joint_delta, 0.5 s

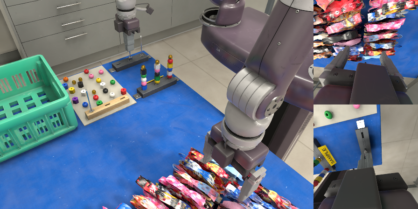R joints 51 23 30 110 0 16 -51, 263 -438 78, 0 0 -100, 1 -100 0, 3. L joints -2 19 26 115 0 19 2, 373 179 107, 0 0 -100, 0 -100 0, 94. Torso joints 766. Base. Camera 650 329 566, -41 -61 -68, -83 56 0

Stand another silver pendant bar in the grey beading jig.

R500514507493500485500497 B500500500
